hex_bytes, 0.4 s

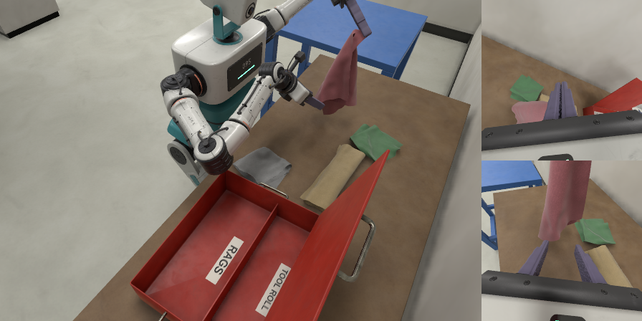R 259 729 896, 65 67 37, 47 4 -88, 60. L 383 503 940, 45 55 -70, -31 -64 -70, 2. Base. Camera 904, 0 76 65, 100 -1 0

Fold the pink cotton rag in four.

8818D581CA9E8735F288479280C7A57016D0910FAF800800800
